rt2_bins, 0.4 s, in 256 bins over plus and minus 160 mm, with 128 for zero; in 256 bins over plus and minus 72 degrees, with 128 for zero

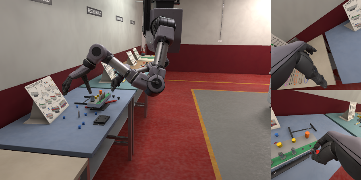R 316 -446 142, 30 21 -93, 39 -92 -8, 0, tips 14 36 124, 21 57 125, 5 44 65, -12 42 58, -28 39 52. L 498 375 335, 0 0 -100, -100 0 0, 96, tips 15 12 123, 26 -105 124, 5 -106 125, -16 -106 122, -40 -102 103. Base. Camera 343 1475 615, -11 -96 -24, -99 11 1

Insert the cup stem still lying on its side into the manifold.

0 165 127 114 144 106 115 255 128 128 128 128 128 128 128 129 127 128 129 127 128 128 128 128 128 128 128 128 128 0 128 128 128 128 128 128 128 128 128 128 128 128 128 128 128 128 128 128
